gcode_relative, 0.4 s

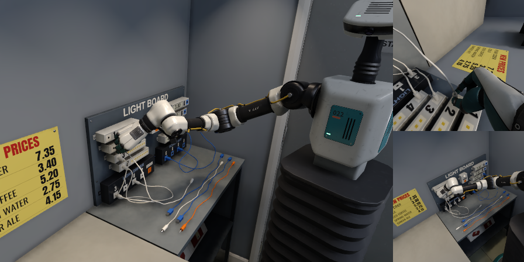R 479 -610 256, 13 -77 -62, 92 32 -21, 1, tips 15 35 124, 16 57 126, 7 45 63, -10 43 55, -22 42 50. Base. Camera 900 193 701, -66 -65 -38, -71 70 6

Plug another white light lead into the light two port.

G91 G1 X2.3 Y-7.3 Z0.6 A0.0 B0.0 C0.0 S0.0
